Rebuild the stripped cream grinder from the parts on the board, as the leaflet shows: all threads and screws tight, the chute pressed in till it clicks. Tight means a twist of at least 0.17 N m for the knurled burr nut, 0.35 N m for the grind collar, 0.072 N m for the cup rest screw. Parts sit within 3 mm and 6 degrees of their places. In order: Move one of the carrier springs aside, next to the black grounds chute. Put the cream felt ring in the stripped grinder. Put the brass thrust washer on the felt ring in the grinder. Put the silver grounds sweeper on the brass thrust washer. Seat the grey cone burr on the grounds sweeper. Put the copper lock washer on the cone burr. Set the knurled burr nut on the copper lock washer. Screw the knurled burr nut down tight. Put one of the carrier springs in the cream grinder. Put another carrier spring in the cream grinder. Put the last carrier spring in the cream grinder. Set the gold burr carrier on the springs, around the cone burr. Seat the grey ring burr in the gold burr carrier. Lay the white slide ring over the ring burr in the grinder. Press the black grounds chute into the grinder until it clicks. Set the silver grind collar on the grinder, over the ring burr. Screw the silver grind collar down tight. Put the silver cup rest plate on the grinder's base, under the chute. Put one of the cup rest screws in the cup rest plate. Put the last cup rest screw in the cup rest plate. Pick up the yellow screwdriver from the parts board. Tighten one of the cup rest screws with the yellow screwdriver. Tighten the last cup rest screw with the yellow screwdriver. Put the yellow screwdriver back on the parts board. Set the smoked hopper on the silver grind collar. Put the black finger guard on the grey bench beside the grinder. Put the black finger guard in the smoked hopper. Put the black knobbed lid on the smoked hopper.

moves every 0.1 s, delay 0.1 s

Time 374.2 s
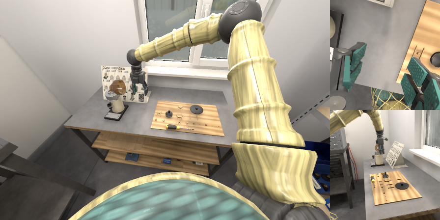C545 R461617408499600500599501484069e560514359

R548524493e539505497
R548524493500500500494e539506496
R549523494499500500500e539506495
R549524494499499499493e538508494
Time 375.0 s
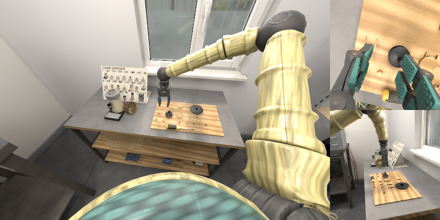C545 R502639402500600500599500486048e593520355

R520514497
R510508498500500500497
hold
hold
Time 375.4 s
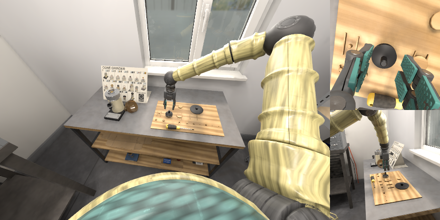C545 R510644401500600500599500486046e601523353

hold
hold
hold
hold
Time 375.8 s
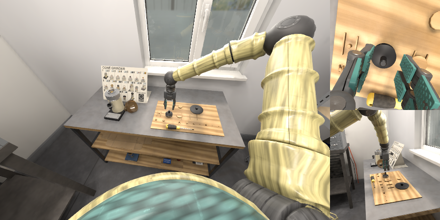C545 R510644401500600500599500486045e601523353

hold
R500505501500500500484
R500510501500500500481
R499513500
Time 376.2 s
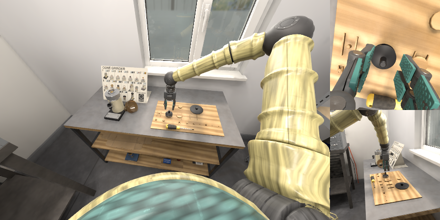C545 R510646401500600500599500486028e600524354

R499514500
R500513500e498509505
R500512500
R500509500
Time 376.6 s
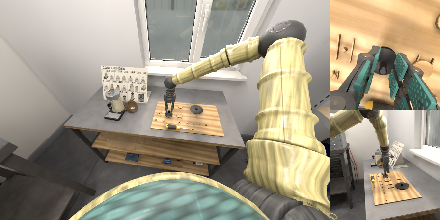C545 R510652401500600500599500486026e599527356

R499505500
hold
hold
R500499500500500500483
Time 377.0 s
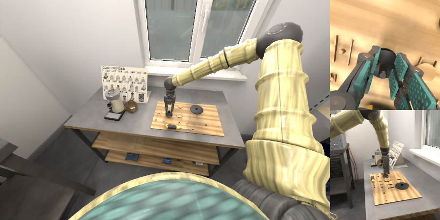C545 R510653401500600500599500486026e598527356

hold
hold
hold
hold
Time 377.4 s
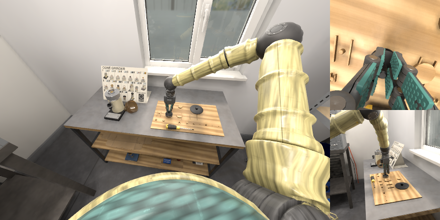C545 R510653401500600500599500486013e598527356

R500497500
R500492500
R500487499
R500484499
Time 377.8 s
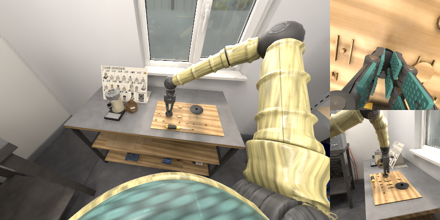C545 R510651401500600500599500486013e599526356

R499486500
R499490500e503499498
R500495500
hold
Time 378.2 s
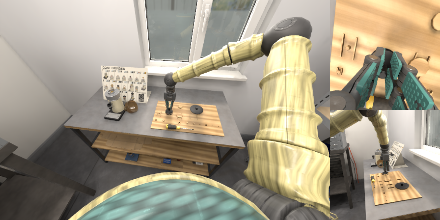C545 R510646401500600500599500486013e600524354

hold
R499499499
hold
hold
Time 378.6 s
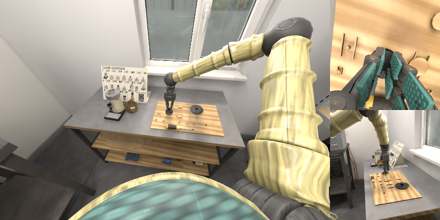C545 R510646401500600500599500486013e601524354

R495496501
R489490502
R480481503
R471473504e480489502
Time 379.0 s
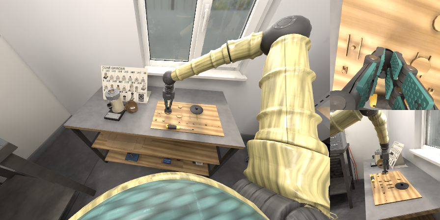C545 R506643402500600500599500486013e599523354

R464468504e475488503
R461466505e472487503
R459464506e470487503
R459465506500501500500e470488502
